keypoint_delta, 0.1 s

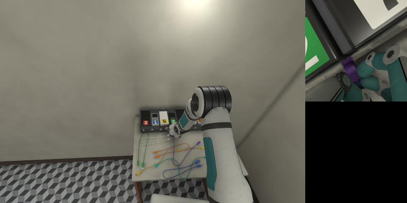R 155 888 614, -8 87 49, 1 50 -87, 22, tips 0 28 98, 13 -3 132, 8 12 131, -10 12 131, -16 -3 133. Base. Camera 922, 0 69 73, 100 0 0

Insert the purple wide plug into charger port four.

R500499502500498505500503497t500500501i502499500m501502500r499502500l498499500
